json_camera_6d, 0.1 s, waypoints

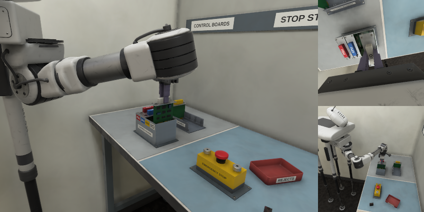R 21 -28 804, -3 96 29, 58 26 -77, 15. Base. Camera 399, 3 -95 -30
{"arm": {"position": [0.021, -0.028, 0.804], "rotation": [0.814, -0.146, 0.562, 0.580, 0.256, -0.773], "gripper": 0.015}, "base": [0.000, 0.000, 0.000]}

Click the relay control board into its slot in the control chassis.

{"arm": {"position": [0.020, 0.005, 0.814], "rotation": [0.817, -0.143, 0.559, 0.576, 0.272, -0.771], "gripper": 0.000}, "base": [0.000, 0.000, 0.000]}
